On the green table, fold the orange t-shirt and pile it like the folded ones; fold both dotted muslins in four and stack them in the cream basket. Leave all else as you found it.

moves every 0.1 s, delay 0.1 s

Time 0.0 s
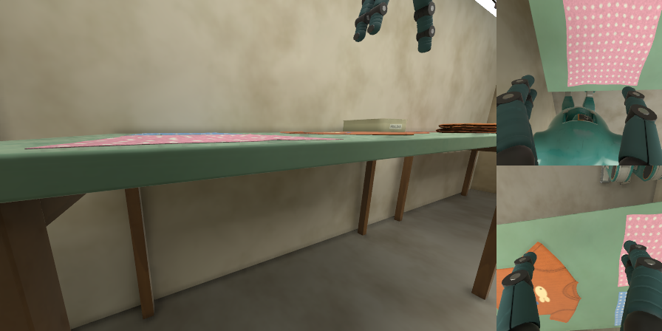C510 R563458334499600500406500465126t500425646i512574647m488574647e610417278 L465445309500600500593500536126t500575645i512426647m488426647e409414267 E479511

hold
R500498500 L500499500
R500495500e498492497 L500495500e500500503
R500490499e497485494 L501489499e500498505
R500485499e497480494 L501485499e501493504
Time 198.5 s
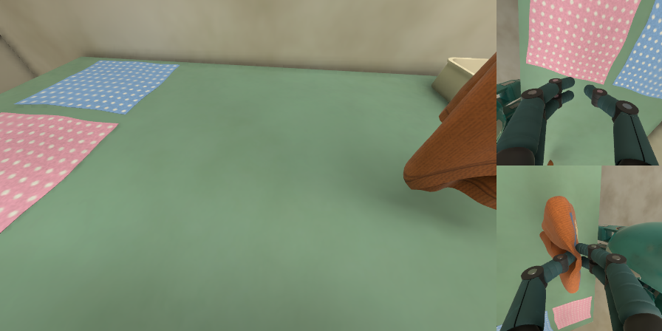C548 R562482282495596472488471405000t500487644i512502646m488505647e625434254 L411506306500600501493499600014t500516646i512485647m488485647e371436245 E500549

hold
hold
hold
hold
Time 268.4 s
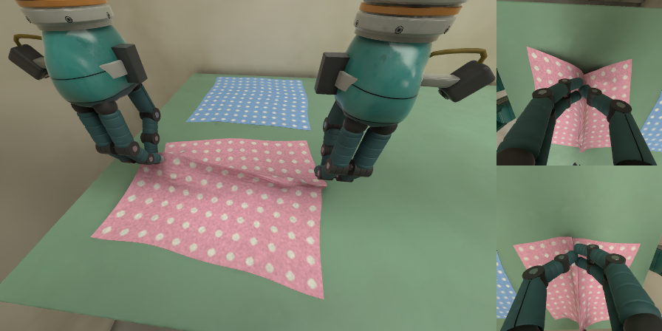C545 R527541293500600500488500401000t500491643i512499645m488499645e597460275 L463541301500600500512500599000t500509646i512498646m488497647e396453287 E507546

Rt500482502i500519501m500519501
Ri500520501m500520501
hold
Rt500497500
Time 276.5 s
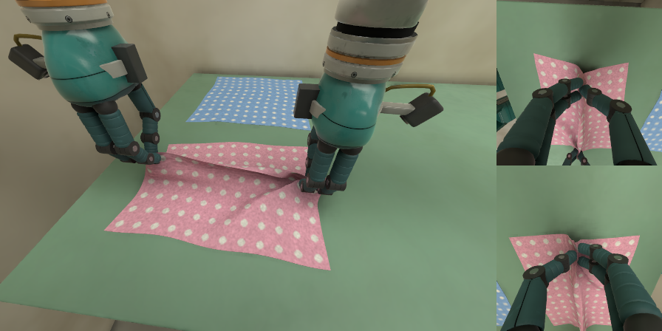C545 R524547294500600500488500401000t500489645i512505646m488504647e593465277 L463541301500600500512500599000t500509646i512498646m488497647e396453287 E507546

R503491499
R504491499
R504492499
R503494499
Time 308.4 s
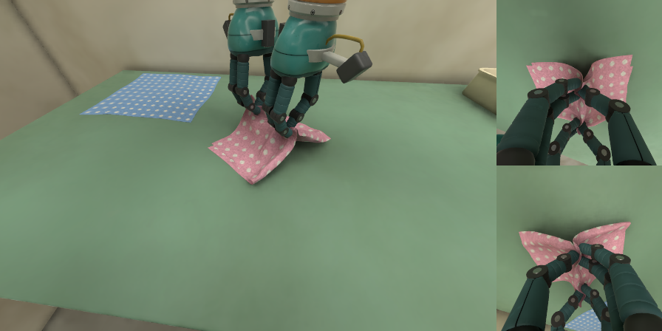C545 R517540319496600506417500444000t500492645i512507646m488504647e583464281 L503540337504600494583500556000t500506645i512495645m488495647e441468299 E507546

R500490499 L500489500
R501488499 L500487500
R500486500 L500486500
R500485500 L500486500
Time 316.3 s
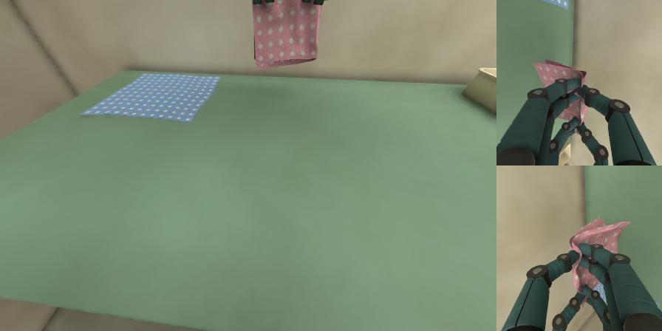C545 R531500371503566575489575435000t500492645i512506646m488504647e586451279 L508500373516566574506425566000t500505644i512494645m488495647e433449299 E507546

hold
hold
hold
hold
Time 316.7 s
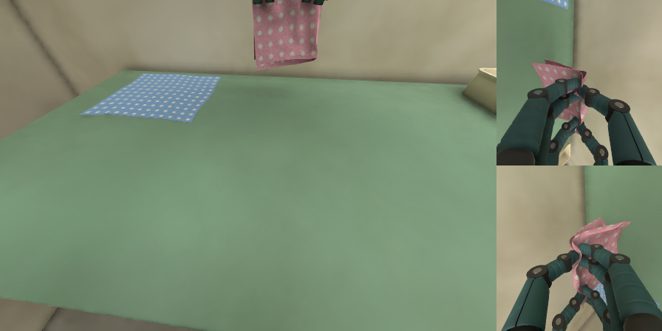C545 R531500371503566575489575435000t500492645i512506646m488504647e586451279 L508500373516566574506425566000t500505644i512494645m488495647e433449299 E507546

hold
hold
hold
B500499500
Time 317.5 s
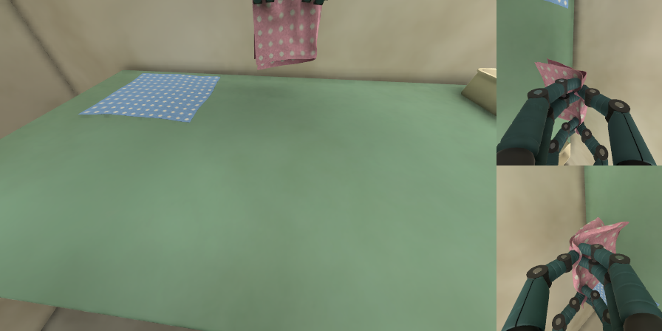C545 R531500371503566575489575435000t500492645i512506646m488504647e586451279 L508500373516566574506425566000t500505644i512494645m488495647e433449299 E507546

B501490500
B501487500
B501485500
B501483500
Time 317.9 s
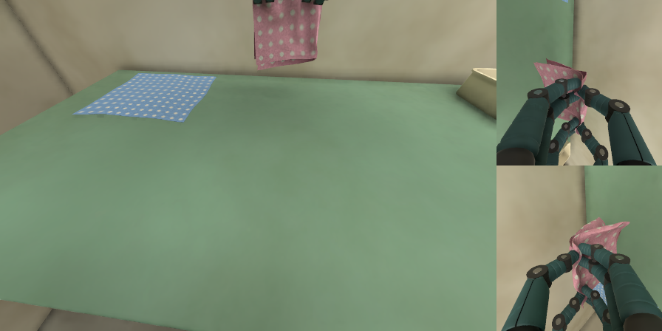C545 R531500371503566575489575435000t500492645i512506646m488504647e587451279 L508500373516566574506425566000t500505644i512494645m488495647e434449298 E507546

B501482500
B502480500
B502478500
B502477500
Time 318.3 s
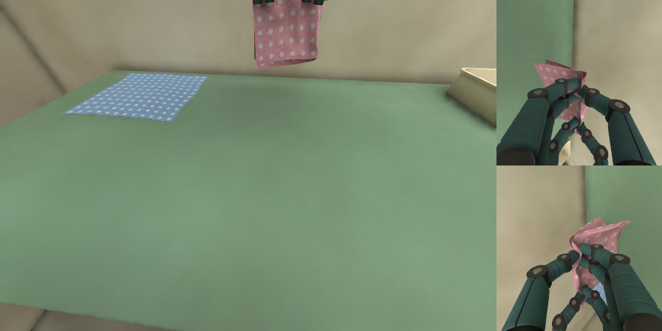C545 R531500371503566575489575435000t500492645i512506646m488504647e588451279 L508500373516566574506425566000t500505644i512494645m488495647e434449299 E507546

B502475500
B502473500
B502472500
B502470500
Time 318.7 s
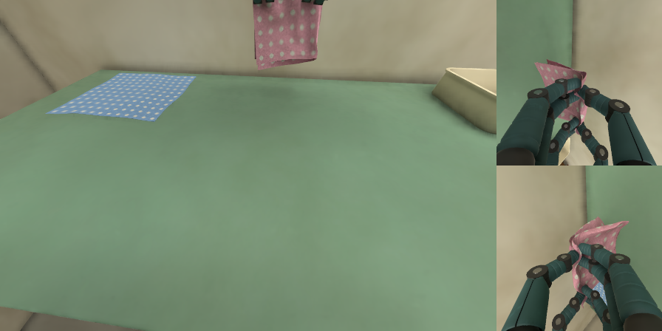C545 R531500371503566575489575435000t500492645i512506646m488504647e588451279 L508500373516566574506425566000t500505644i512494645m488495647e434449298 E507546

B503469500
B503468500
B503466500
B503465500
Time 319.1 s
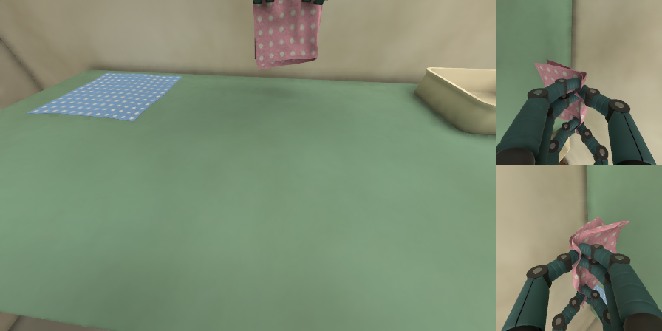C545 R531500371503566575489575435000t500492645i512506646m488504647e588451279 L508500373516566574506425566000t500505644i512494645m488495647e435449298 E507546

B503464500
B503464500
B503463500
B503462500
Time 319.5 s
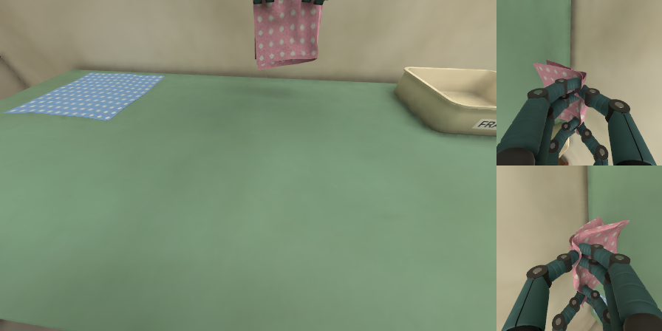C545 R531500371503566575489575435000t500492645i512506646m488504647e586451279 L508500373516566574506425566000t500505644i512494645m488495647e432449299 E507546

B503461500
B503460500
B503460501
B503460501
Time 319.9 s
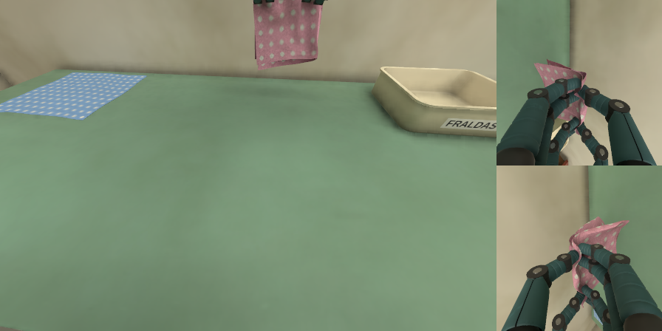C545 R531500371503566575489575435000t500492645i512506646m488504647e588451279 L508500373516566574506425566000t500505644i512494645m488495647e435449298 E507546

B503460500
B503459500
B503459500
B503460500
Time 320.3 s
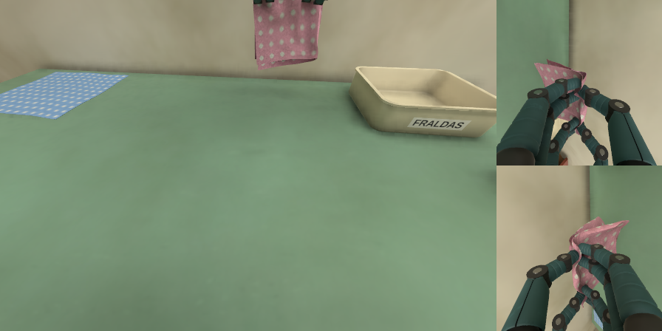C545 R531500371503566575489575435000t500492645i512506646m488504647e588451279 L508500373516566574506425566000t500505644i512494645m488495647e435449298 E507546

B504460500
B504460500
B503461500
B503461500
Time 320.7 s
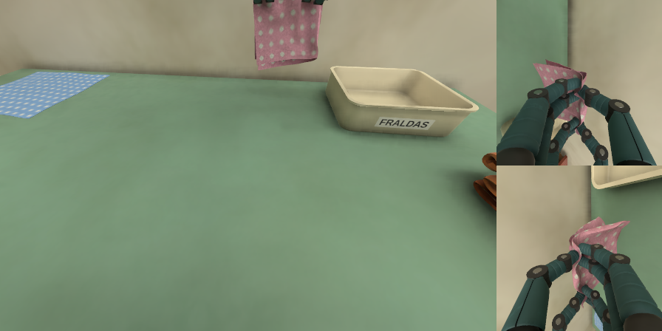C545 R531500371503566575489575435000t500492645i512506646m488504647e586451279 L508500373516566574506425566000t500505644i512494645m488495647e433449299 E507546

B503461500
B503462500
B503463500
R500500500 B503465500
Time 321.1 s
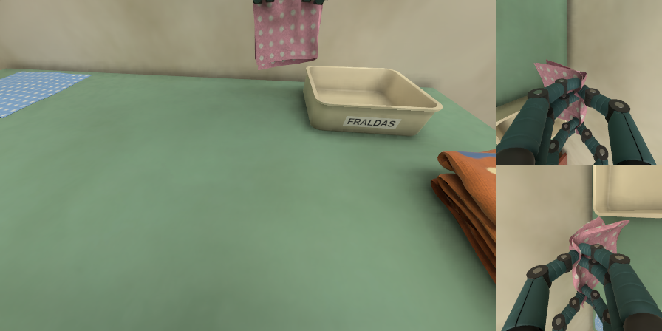C545 R531500371503566575489575435000t500492645i512506646m488504647e588451279 L508500373516566574506425566000t500505644i512494645m488495647e434449298 E507546

B503466500
B502466500
B502467500
B503469500
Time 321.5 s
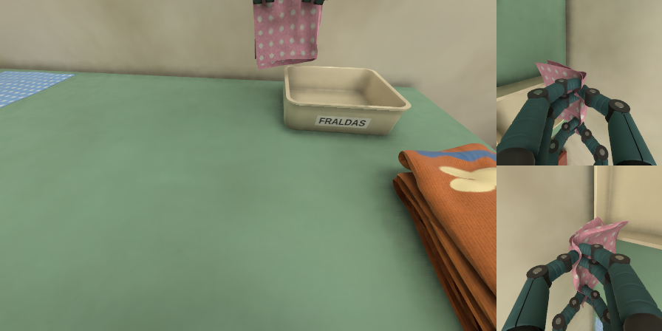C545 R531500371503566575489575435000t500492645i512506646m488504647e588451279 L508500373516566574506425566000t500505644i512494645m488495647e434449298 E507546

B503470500
B502472500
B502473500
B502475500
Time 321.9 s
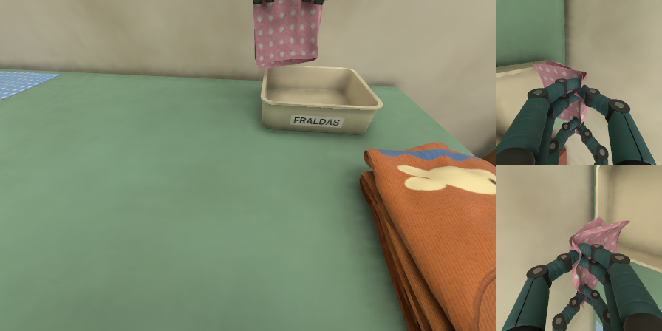C545 R531500371503566575489575435000t500492645i512506646m488504647e586451279 L508500373516566574506425566000t500505644i512494645m488495647e432449298 E507546

B502476500
B502478500
B502480500
B501482500
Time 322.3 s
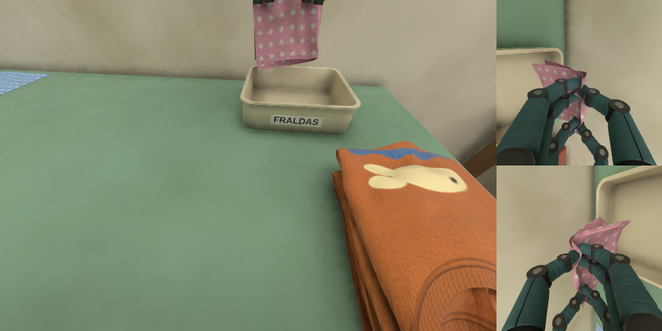C545 R531500371503566575489575435000t500492645i512506646m488504647e587451279 L508500373516566574506425566000t500505644i512494645m488495647e433449299 E507546

B501483500
B501485500
B501487500
B501489500
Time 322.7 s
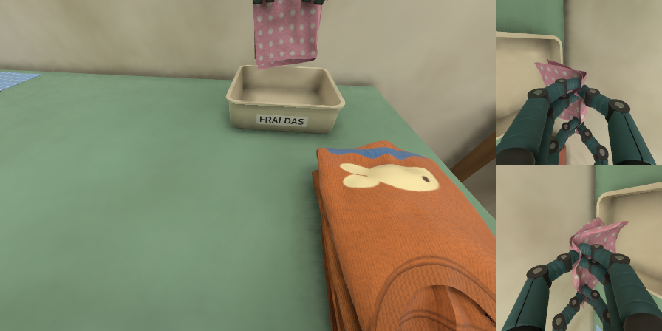C545 R531500371503566575489575435000t500492645i512506646m488504647e587451279 L508500373516566574506425566000t500505644i512494645m488495647e433449299 E507546

B501492500
B501494500
B500496500
B500497500
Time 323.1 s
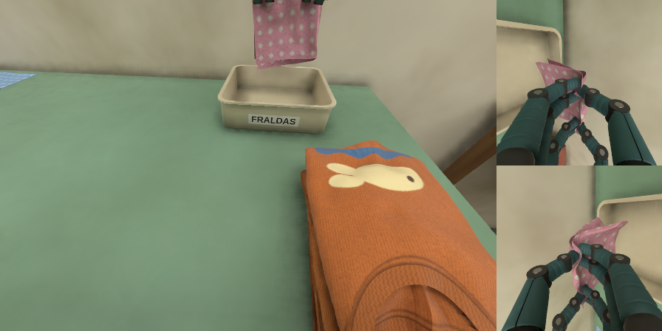C545 R531500371503566575489575435000t500492645i512506646m488504647e586451279 L508500373516566574506425566000t500505644i512494645m488495647e433449298 E507546

hold
hold
hold
hold
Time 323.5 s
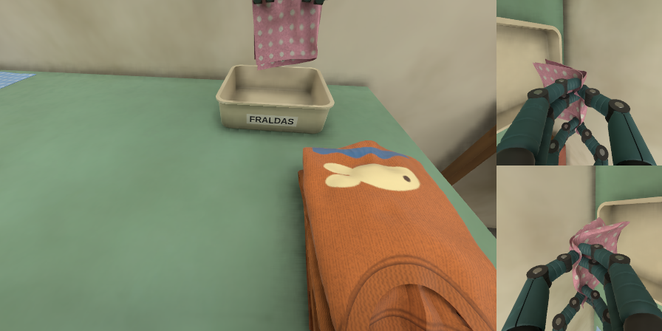C545 R531500371503566575489575435000t500492645i512506646m488504647e586451279 L508500373516566574506425566000t500505644i512494645m488495647e432449299 E507546

hold
hold
hold
hold
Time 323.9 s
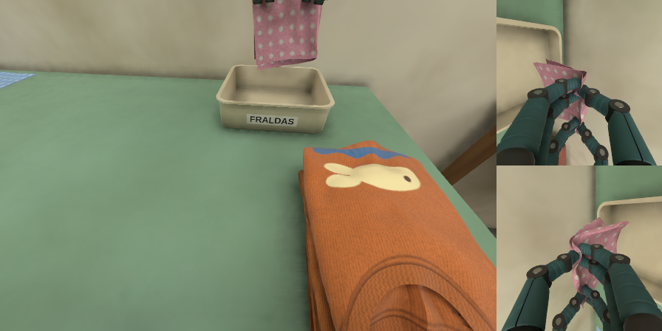C545 R531500371503566575489575435000t500492645i512506646m488504647e586451279 L508500373516566574506425566000t500505644i512494645m488495647e433449299 E507546

hold
hold
hold
hold
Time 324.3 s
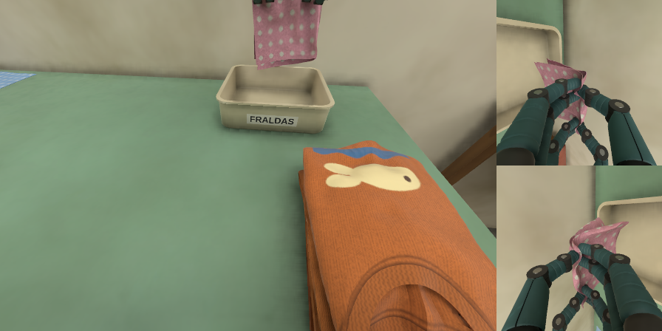C545 R531500371503566575489575435000t500492645i512506646m488504647e586451279 L508500373516566574506425566000t500505644i512494645m488495647e433449299 E507546

hold
R500500502 L500500502500499500500
R499501504500499500500 L499501504
R499501507 L499501507500499500500
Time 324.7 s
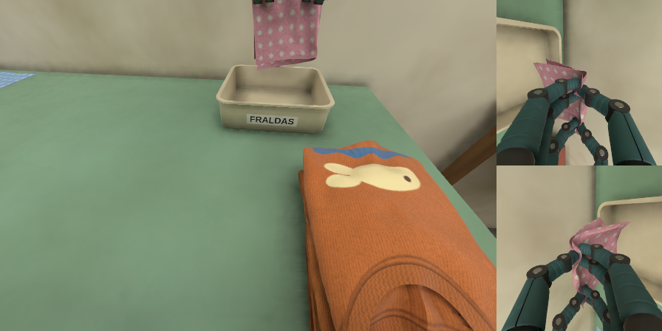C545 R531500371503566575489575435000t500492645i512506646m488504647e586451279 L508500374515566574505425566000t500505644i512494645m488495647e433449299 E507546

R498502508 L498502508
R498503510 L498503510
R498504511 L497504511
R498504513 L497505513
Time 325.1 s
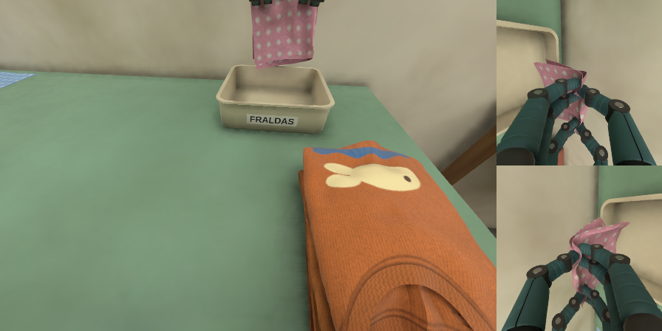C545 R530501375503566575489575435000t500492645i512506646m488504647e584453280 L507501378515566574505425566000t500505644i512494645m488495647e434450299 E507546

R498505513 L498506514
R498507513 L498507513
R499508513 L498508513
R499509511 L498509511
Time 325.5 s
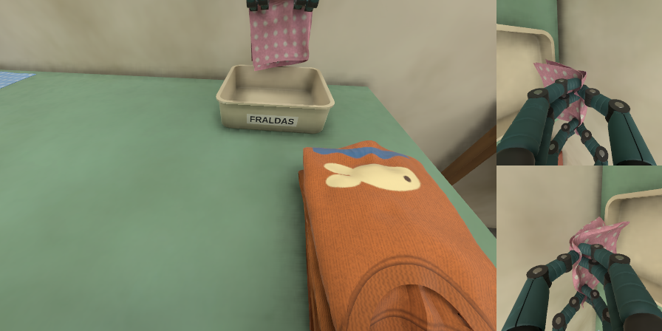C545 R529504381503566575489575435000t500492645i512506646m488504647e579455282 L506504384515566574505425566000t500505644i512494645m488495647e436453299 E507546

R499510509 L499510509500501500500
R500511508 L499511508
R501512507 L500512507
R501514506 L501514507
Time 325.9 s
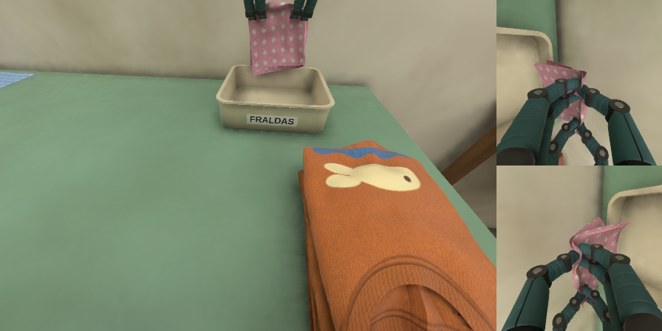C545 R529508385503566575489575435000t500492645i512506646m488504647e574459283 L506508388515566573505425566000t500505644i512494645m488495647e439456299 E507546

R501515506 L501516506
R500516504 L501517504
R500516502 L500516502
R500515499499500500500 L500514499
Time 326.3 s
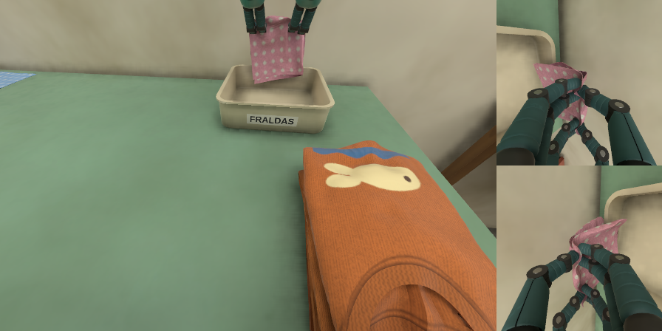C545 R529516387503566575489575434000t500492645i512506646m488504647e571464284 L506516390515566573505425566000t500505644i512494645m488495647e442462299 E507546

R500514496498500500500 L500514496499500500500
R500513493497500500500 L499513492497500500500
R499513490496500500500 L499513490495500500500
R499512489495500501500 L498512489495500501500
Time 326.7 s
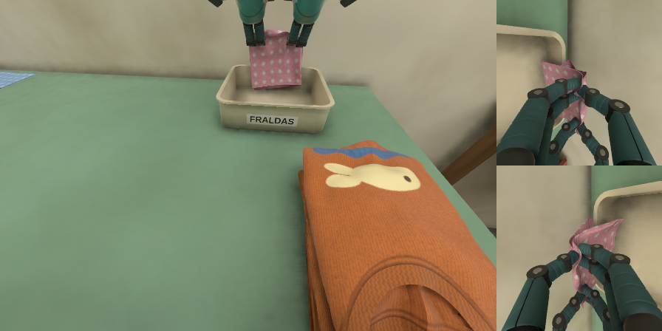C545 R529521385503569573489572432000t500492645i512506646m488504647e571466284 L506521387515568571506427568000t500505644i512494645m488495647e441464299 E507546

R499512488495500501500 L498512489495500501500
R499512489495500501500 L498512489495500501500
R499512489495500500500 L499511489495500501500
R499511489495500500500 L499511490495500500500
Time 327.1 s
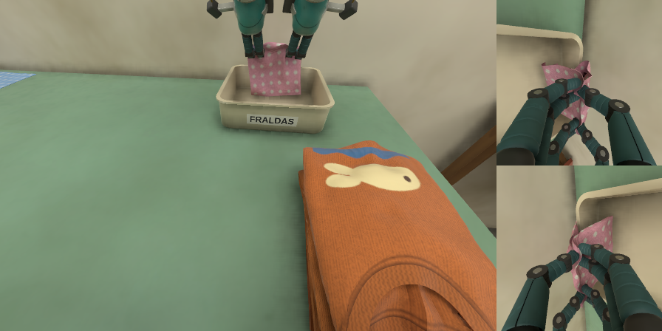C545 R528527380502574567489567427000t500492645i512506646m488504647e573467283 L505527383514574566507433574000t500505644i512494645m488495647e440465299 E507546

R499511489495500501500 L498511489495500500500e497499500
R498511489495500501500 L498511488495500501500
R499509489496500500500 L498509490496500501500
R500505493497500500500 L499506494497500500500
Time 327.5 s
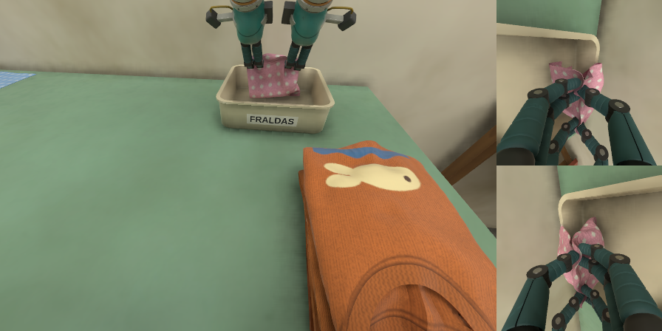C545 R527531375501578562488562422000t500492645i512506646m488504647e574469283 L505531378514578561507438578000t500505644i512494645m488495647e439465299 E507546

R500502498
hold
hold
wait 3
R500505495498500500500 L499505495498500501500
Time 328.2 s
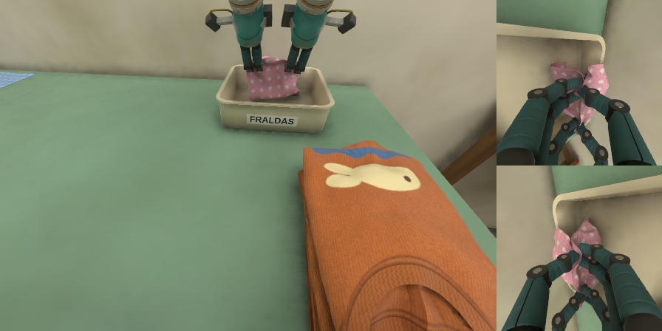C545 R527532374501580560488560421000t500492645i512506646m488504647e574469283 L505532377514579559507440579000t500505644i512494645m488495647e439466299 E507546

R499509490496500501500 L498510490496500501500
R499511489495500501500 L498512488495500501500
R499511490495500501500e500500500 L498510489494500501500
R499511489494500500500 L499510489494500501500
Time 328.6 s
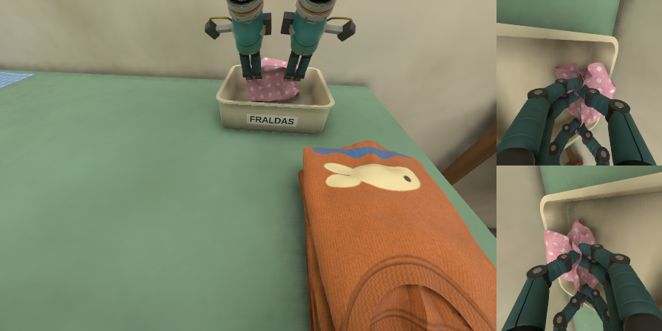C545 R527536370500583556488555418000t500492645i512506646m488504647e575470282 L504536372513583554508444583000t500505645i512494645m488495647e438467299 E507546

R499511489494500500500 L499511489494500500500
R499512489494500501500 L498512489494501500500
R499511489494500501500 L498511490494501501500
R499510489494499501500 L499511490494500501500
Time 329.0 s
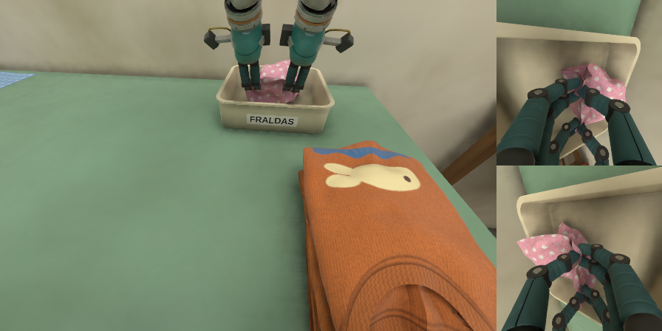C545 R526541365499588548487548413000t500492645i512506646m488504647e575471282 L503541368513588547509452587000t500505645i512494645m488495647e438469299 E507546

R499511490494500501500 L499511490494500501500
R499511490494500500500 L498510490495500501500
R499510491495500500500 L498509491495500501500
R499509492495500501500 L499509492495500500500
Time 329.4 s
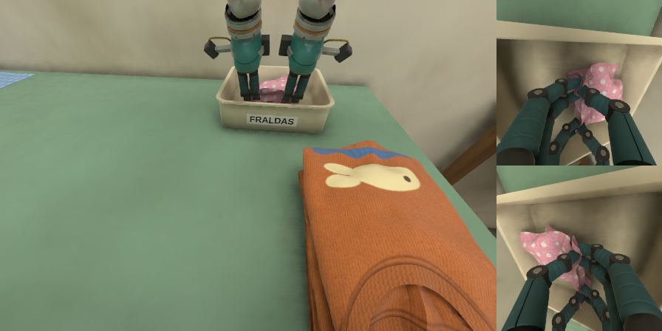C545 R526546360498591540488540409000t500492645i512506646m488504647e574473282 L503546363512591539510460591000t500505645i512494645m488495647e438471299 E507546

R499509493496500501500 L500509493496500500500
R499507494496500500500 L499508494496500501500
R500506495497500500500 L499506496497500501500
R500504497498500501500 L499504497498500500500
